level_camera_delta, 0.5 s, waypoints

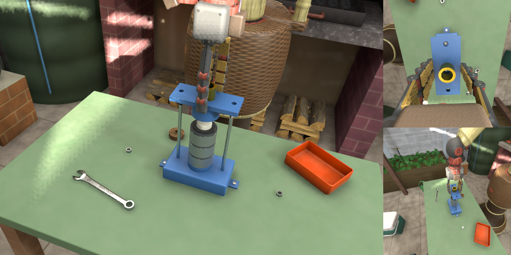R 52 322 517, 0 100 1, -33 1 -94, 57. Camera 547, 4 62 79, 100 -6 0

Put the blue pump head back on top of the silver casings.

R500510500500500500489
